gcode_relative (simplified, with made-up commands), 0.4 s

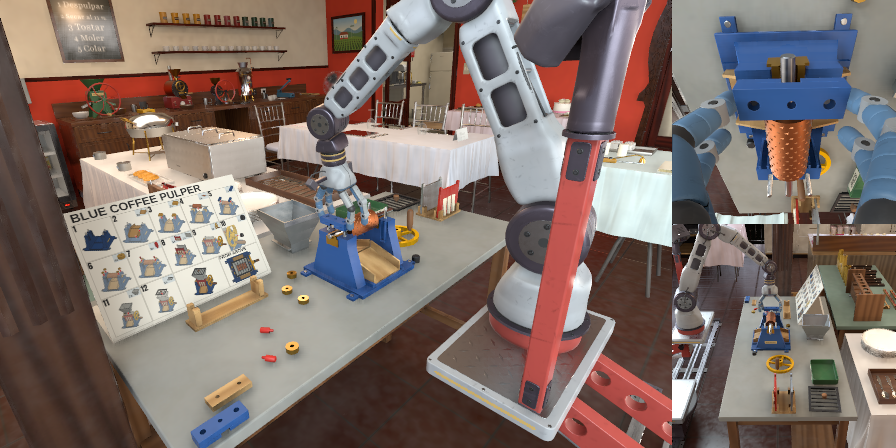R 774 36 182, 1 -15 -99, 100 0 1, 83, tips 19 -43 148, 18 56 148, -18 58 147, -18 -58 147. Base. Camera 107 699 550, 67 -64 -38, -70 -71 -3

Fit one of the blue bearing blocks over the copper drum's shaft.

G91 G1 X-0.5 Y-0.1 Z-9.9 A0.0 B0.0 C0.0 S68.2
